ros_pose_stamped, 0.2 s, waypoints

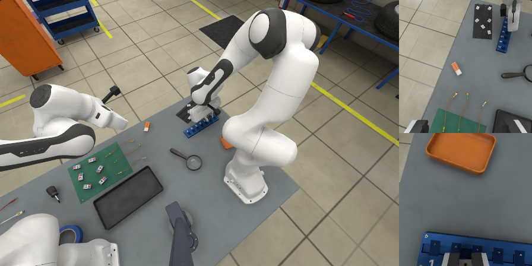R 394 -383 48, -45 -9 -89, -22 98 1, 13. L 456 37 283, 20 -46 -87, -91 -42 1, 80. Camera -102 -34 897, 44 -26 -86, -50 -87 0
right_pose: {position: {x: 0.3941, y: -0.3831, z: 0.0482}, orientation: {x: 0.108, y: -0.965, z: 0.019, w: 0.237}}
right_gripper: {position: 0.0134}
left_pose: {position: {x: 0.4565, y: 0.0368, z: 0.2834}, orientation: {x: 0.814, y: -0.520, z: 0.215, w: 0.144}}
left_gripper: {position: 0.0800}

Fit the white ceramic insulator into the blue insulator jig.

right_pose: {position: {x: 0.3864, y: -0.3697, z: 0.0380}, orientation: {x: 0.051, y: -0.965, z: 0.011, w: 0.258}}
right_gripper: {position: 0.0081}
left_pose: {position: {x: 0.4565, y: 0.0367, z: 0.2833}, orientation: {x: 0.814, y: -0.520, z: 0.215, w: 0.144}}
